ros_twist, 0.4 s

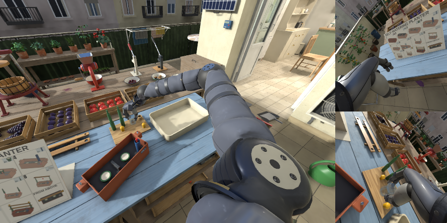R 645 -309 161, 1 0 -100, 93 36 0, 29, tips 15 23 124, 24 67 125, 7 68 126, -10 40 58, -22 40 53. L 392 431 338, 0 0 -100, -100 -10 0, 58, tips 15 -10 125, 23 -83 125, 6 -83 125, -10 -40 66, -22 -39 59. Base. Head -46 40. Camera 109 -61 682, 53 -55 -65, -72 -69 0

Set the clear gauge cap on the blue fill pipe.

right_twist: {linear: {x: -0.179, y: 0.088, z: 0.111}, angular: {x: 0.00, y: 0.01, z: -0.13}}
right_gripper: {position: 0.015}
right_thumb: {thumb_x: 0.000, thumb_y: 0.000, thumb_z: 0.000}
right_index: {index_x: 0.000, index_y: 0.000, index_z: 0.000}
right_middle: {middle_x: 0.000, middle_y: 0.000, middle_z: 0.000}
right_ring: {ring_x: 0.000, ring_y: 0.002, ring_z: -0.002}
right_little: {little_x: -0.001, little_y: 0.003, little_z: -0.006}
left_twist: {linear: {x: 0.000, y: 0.000, z: 0.000}, angular: {x: 0.00, y: 0.00, z: 0.00}}
left_gripper: {position: 0.058}
left_thumb: {thumb_x: 0.000, thumb_y: 0.000, thumb_z: 0.000}
left_index: {index_x: 0.000, index_y: 0.000, index_z: 0.000}
left_middle: {middle_x: 0.000, middle_y: 0.000, middle_z: 0.000}
left_ring: {ring_x: 0.000, ring_y: 0.000, ring_z: 0.000}
left_little: {little_x: 0.000, little_y: 0.000, little_z: 0.000}
cmd_vel: {linear: {x: 0.000, y: 0.000}, angular: {z: 0.000}}
head: {pan: 0.00, tilt: 0.00}
